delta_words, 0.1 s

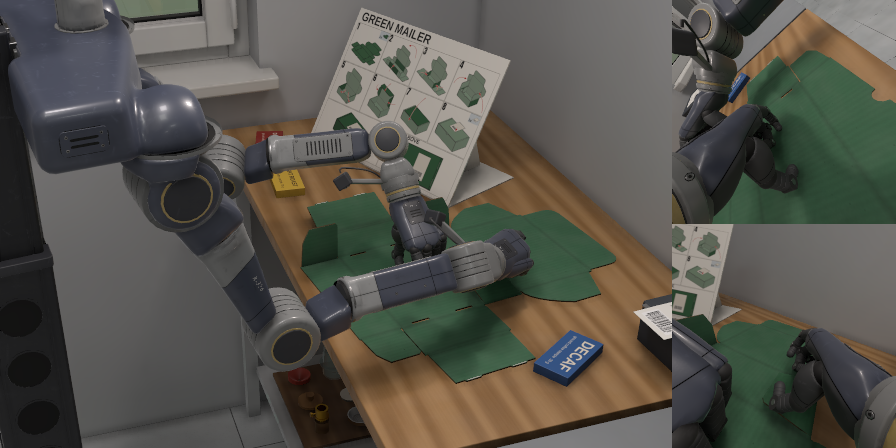R 264 942 1498, -4 80 60, 78 -35 52, 27, tips 17 18 107, 16 76 107, 6 43 74, -10 40 66, -21 39 59. L 124 960 1482, 1 100 0, -43 0 90, 40, tips 15 -9 115, 15 -85 116, 6 -44 74, -10 -40 66, -21 -39 60. Base. Camera 1769, 0 50 87, 100 0 0

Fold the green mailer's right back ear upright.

R right 6 up 38 near 14 tipnear 4 ccw 4 tipright 3 open 1t499499499i500500500m500500500r500500500l500500500 L left 1 down 13 tipleft 1 close 2t498497501i499499501m500500500r500500500l500500500
